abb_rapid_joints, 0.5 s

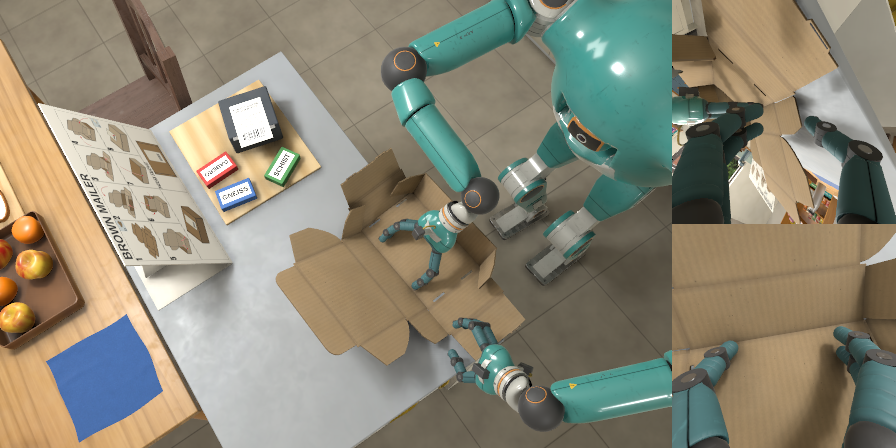R joints 115 38 -82 104 -138 89 7, 607 -5 801, 70 -8 -71, -7 -100 4, 109, tips 0 -61 146, 12 62 147, -12 67 145. L joints 117 75 -97 75 -25 60 50, 619 203 837, 6 -74 -67, 67 53 -52, 45, tips 0 32 145, 12 -31 147, -12 -31 146. Torso joints 327. Base. Camera 850 293 2018, -13 -34 -93, -84 54 -8
T_ROB_R: MoveAbsJ [114.6,38.5,-82.5,103.5,-137.7,88.9,7.1], vmax, fine, tool0;
T_ROB_R: g_MoveTo 108.8;
T_ROB_R: Set_thumb [0.0,-61.2,145.9];
T_ROB_R: Set_index [11.5,62.0,147.0];
T_ROB_R: Set_middle [-11.5,67.4,144.9];
T_ROB_L: MoveAbsJ [116.6,75.5,-97.4,74.6,-24.8,59.9,49.8], vmax, fine, tool0;
T_ROB_L: g_MoveTo 45.4;
T_ROB_L: Set_thumb [0.0,31.8,145.3];
T_ROB_L: Set_index [11.5,-30.5,146.6];
T_ROB_L: Set_middle [-11.5,-30.9,146.4];
Set_torso [326.8];
Set_base [0.0,0.0,0.0];

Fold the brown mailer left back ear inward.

T_ROB_R: MoveAbsJ [113.7,37.8,-83.2,102.4,-137.4,88.3,7.2], vmax, fine, tool0;
T_ROB_R: g_MoveTo 107.9;
T_ROB_R: Set_thumb [0.0,-62.8,146.1];
T_ROB_R: Set_index [11.5,61.5,147.0];
T_ROB_R: Set_middle [-11.5,61.7,146.9];
T_ROB_L: MoveAbsJ [115.6,67.6,-96.7,68.8,-26.0,58.3,48.7], vmax, fine, tool0;
T_ROB_L: g_MoveTo 45.6;
T_ROB_L: Set_thumb [0.0,31.9,145.3];
T_ROB_L: Set_index [11.5,-30.6,146.0];
T_ROB_L: Set_middle [-11.5,-31.0,146.3];
Set_base [0.0,-0.2,0.0];
